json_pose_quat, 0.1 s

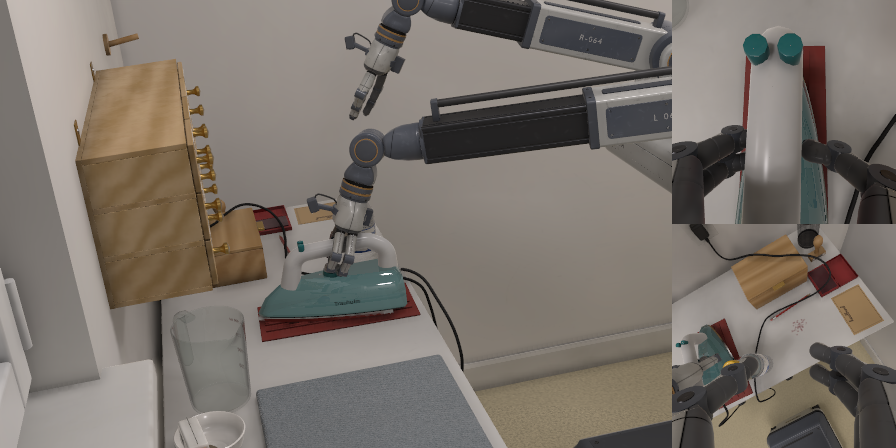R 665 -288 318, 47 -9 -88, -42 -90 -13, 49, tips 0 -34 145, 12 33 146, -12 33 146. L 791 -45 89, 39 4 -92, -7 -99 -7, 28, tips 0 23 129, 12 -18 129, -12 -27 131. Camera 988 1544 867, -12 -91 -39, -98 18 -11
{"right": {"position": [0.665, -0.288, 0.318], "rotation": [0.008, -0.943, 0.225, -0.245], "gripper": 0.049, "thumb": [0.000, -0.034, 0.145], "index": [0.012, 0.033, 0.146], "middle": [-0.012, 0.033, 0.146]}, "left": {"position": [0.791, -0.045, 0.089], "rotation": [0.029, -0.979, 0.042, -0.199], "gripper": 0.028, "thumb": [0.000, 0.023, 0.129], "index": [0.012, -0.018, 0.129], "middle": [-0.012, -0.027, 0.131]}}

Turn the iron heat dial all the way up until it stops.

{"right": {"gripper": 0.050}, "left": {"position": [0.793, -0.046, 0.088], "rotation": [0.005, -0.966, 0.157, -0.205], "gripper": 0.012, "thumb": [0.000, 0.016, 0.126], "index": [0.012, -0.016, 0.129], "middle": [-0.012, -0.016, 0.128]}}
